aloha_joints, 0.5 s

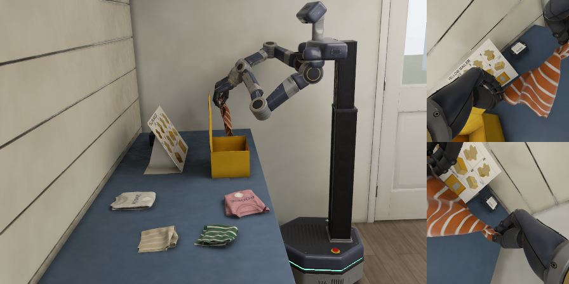R joints 42 102 -101 98 59 -54 54, 582 -162 265, 15 -15 -98, 96 25 11, 0, tips 15 43 125, 21 54 127, 3 49 126, -13 47 121, -27 49 110. L joints 9 59 -54 94 15 -99 53, 558 29 264, 10 0 -99, -99 -6 -10, 0, tips 15 -44 122, 22 -56 125, 4 -57 125, -12 -53 122, -27 -56 109. Torso joints 636. Base. Camera 264 2287 728, 15 -95 -29, -99 -14 -4
[0.161, 1.026, -0.946, 1.634, 0.270, -1.736, 0.917, 0.00, 0.015, -0.044, 0.122, 0.022, -0.056, 0.125, 0.004, -0.057, 0.125, -0.012, -0.053, 0.122, -0.027, -0.056, 0.109, 0.737, 1.788, -1.754, 1.708, 1.038, -0.949, 0.936, 0.00, 0.015, 0.043, 0.125, 0.021, 0.054, 0.127, 0.003, 0.049, 0.126, -0.013, 0.047, 0.121, -0.027, 0.049, 0.110, 0.636, 0.000, 0.000, 0.000]

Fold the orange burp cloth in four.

[0.147, 1.031, -0.949, 1.626, 0.260, -1.740, 0.927, 0.00, 0.016, -0.049, 0.120, 0.021, -0.052, 0.123, 0.004, -0.056, 0.124, -0.012, -0.053, 0.122, -0.027, -0.056, 0.109, 0.745, 1.791, -1.758, 1.707, 1.042, -0.940, 0.929, 0.00, 0.017, 0.057, 0.120, 0.020, 0.042, 0.122, 0.004, 0.045, 0.124, -0.013, 0.047, 0.121, -0.027, 0.049, 0.110, 0.637, 0.000, 0.005, -0.002]
